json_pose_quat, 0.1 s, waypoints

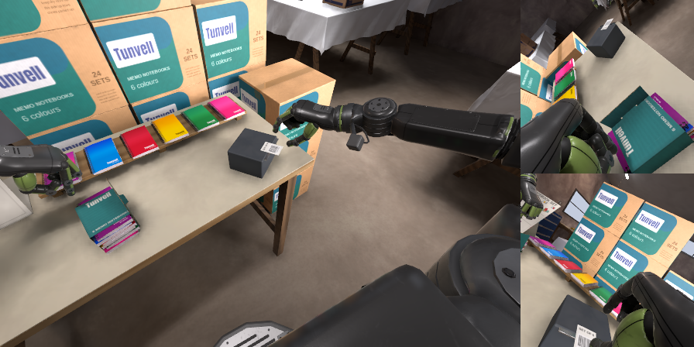R 486 -295 939, 40 43 -81, 66 48 58, 22, tips 15 20 125, 15 70 126, 6 44 74, -10 40 66, -22 39 60. L 541 206 925, 7 2 -100, -24 97 0, 0, tips 21 -44 80, 17 -47 124, 6 -44 74, -10 -40 66, -22 -39 60. Base. Camera 92 -35 1321, 59 -29 -75, -44 -90 0
{"right": {"position": [0.486, -0.295, 0.939], "rotation": [0.090, 0.419, 0.855, 0.293], "gripper": 0.022, "thumb": [0.015, 0.020, 0.125], "index": [0.015, 0.070, 0.126], "middle": [0.006, 0.044, 0.074], "ring": [-0.010, 0.040, 0.066], "little": [-0.022, 0.039, 0.060]}, "left": {"position": [0.541, 0.206, 0.925], "rotation": [0.034, -0.120, 0.992, 0.004], "gripper": 0.000, "thumb": [0.021, -0.044, 0.080], "index": [0.017, -0.047, 0.124], "middle": [0.006, -0.044, 0.074], "ring": [-0.010, -0.040, 0.066], "little": [-0.022, -0.039, 0.060]}, "base": [0.000, 0.000, 0.000]}

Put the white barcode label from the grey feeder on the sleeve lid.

{"right": {"position": [0.488, -0.297, 0.938], "rotation": [0.096, 0.432, 0.844, 0.303], "gripper": 0.016, "thumb": [0.015, 0.027, 0.125], "index": [0.015, 0.069, 0.125], "little": [-0.021, 0.039, 0.060]}, "left": {"position": [0.541, 0.207, 0.925], "rotation": [0.037, -0.117, 0.992, 0.000], "thumb": [0.022, -0.045, 0.081], "index": [0.017, -0.048, 0.125], "little": [-0.023, -0.039, 0.060]}, "base": [0.000, 0.000, -0.001]}
